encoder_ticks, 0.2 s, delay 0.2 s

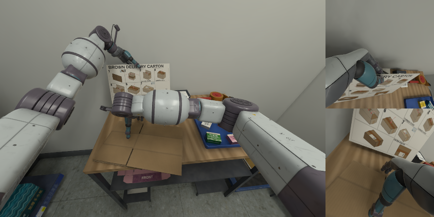R joints 103 16 -85 105 -135 98 -79, 680 139 50, -8 8 -99, 96 -27 -10, 119, tips 21 -20 149, 30 136 150, 6 136 151. L joints 107 20 -38 48 74 -86 53, 990 118 306, -24 -78 -58, -86 -11 49, 0, tips 22 -47 153, 31 -64 155, 5 -67 154. Torso joints 430. Base. Camera 225 -5 536, 79 -4 -61, -6 -100 0
3223,2228,1082,3241,515,3165,1151,119,21,-20,149,30,136,150,6,136,151,3264,2278,1618,2599,2894,1072,2651,0,22,-47,153,31,-64,155,5,-67,154,430,0,0,2048

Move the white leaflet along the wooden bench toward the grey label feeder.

3239,2231,1090,3243,538,3171,1146,119,21,-20,148,30,137,150,6,136,152,3266,2278,1618,2599,2894,1070,2653,0,29,-75,141,29,-48,148,6,-59,151,429,0,0,2048
